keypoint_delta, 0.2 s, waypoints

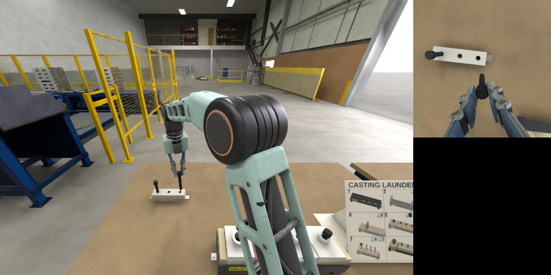R -126 425 486, -1 100 1, 93 0 37, 20. Base. Camera 654, 0 46 89, 100 0 0

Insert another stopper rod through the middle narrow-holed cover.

R547489475508500503492500497 B500500500
